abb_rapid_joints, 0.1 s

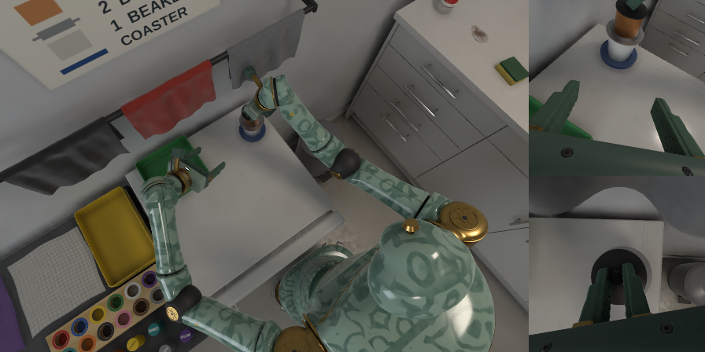R joints 84 -14 -11 57 141 124 142, 717 -46 1004, 45 12 -88, 26 -97 0, 14. L joints 75 38 -39 84 119 -86 -10, 644 155 1009, 31 -76 -57, -93 -38 1, 80. Torso joints 230. Base. Camera 299 198 1795, 25 -18 -95, -57 -82 0
T_ROB_R: MoveAbsJ [83.5,-14.4,-11.3,56.7,140.6,124.3,142.0], vmax, fine, tool0;
T_ROB_R: g_MoveTo 14.5;
T_ROB_L: MoveAbsJ [75.1,37.6,-39.1,83.8,119.5,-86.1,-10.3], vmax, fine, tool0;
T_ROB_L: g_MoveTo 80.1;
Set_torso [230.1];
Set_base [0.0,0.0,0.0];

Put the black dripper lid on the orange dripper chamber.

T_ROB_R: MoveAbsJ [83.5,-14.4,-11.3,56.7,140.6,124.2,142.0], vmax, fine, tool0;
T_ROB_R: g_MoveTo 32.5;
